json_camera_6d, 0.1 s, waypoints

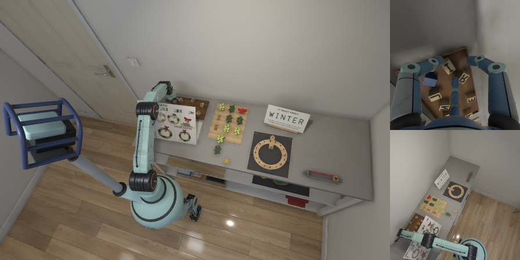R -165 -250 1740, 17 19 97, 84 -54 -4, 52, tips 0 -34 146, 29 17 147, -30 17 147. Base. Camera 2266, -17 -47 -87
{"arm": {"position": [-0.165, -0.250, 1.740], "rotation": [-0.511, -0.823, 0.249, 0.843, -0.536, -0.041], "gripper": 0.052, "thumb": [0.000, -0.034, 0.146], "index": [0.029, 0.017, 0.147], "middle": [-0.030, 0.017, 0.147]}, "base": [0.000, 0.000, 0.000]}

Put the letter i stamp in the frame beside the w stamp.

{"arm": {"position": [-0.163, -0.247, 1.745], "rotation": [-0.511, -0.824, 0.246, 0.843, -0.536, -0.043], "gripper": 0.053, "thumb": [0.000, -0.034, 0.146], "index": [0.029, 0.017, 0.146], "middle": [-0.029, 0.018, 0.147]}, "base": [0.000, 0.000, 0.000]}
